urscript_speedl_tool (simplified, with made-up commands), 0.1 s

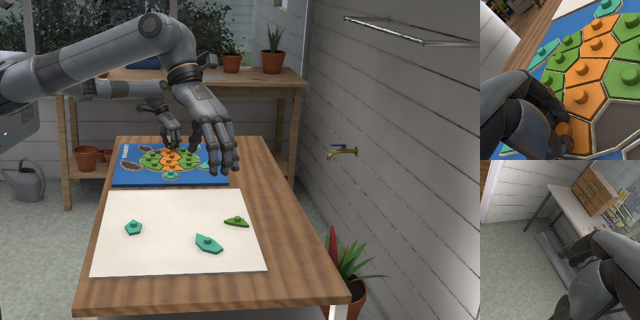R -40 330 903, 0 100 0, 62 0 -79, 96, tips 17 -13 122, 29 106 123, 6 107 125, -18 107 121. L -263 717 2068, 2 100 -1, -79 2 61, 16, tips 16 -31 123, 25 -64 125, 6 -63 125, -14 -43 57. Base. Camera 1560, 2 35 94, 100 -4 0

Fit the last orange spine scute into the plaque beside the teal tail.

right: speedl(in_tool([0.000, 0.000, 0.000, 0.00, 0.00, 0.00]), a=5)
right: rq_move(0)
right: set_thumb([0.000, 0.000, 0.000])
right: set_index([0.000, 0.000, 0.000])
right: set_middle([0.000, 0.000, 0.000])
right: set_ring([0.000, 0.000, 0.000])
left: speedl(in_tool([0.000, -0.002, -0.059, 0.00, 0.00, 0.00]), a=5)
left: rq_move(176)
left: set_thumb([0.000, 0.073, -0.001])
left: set_index([0.011, -0.070, -0.001])
left: set_middle([0.000, -0.057, 0.000])
left: set_ring([-0.001, 0.011, 0.040])
set_base([0.000, 0.000, 0.00])
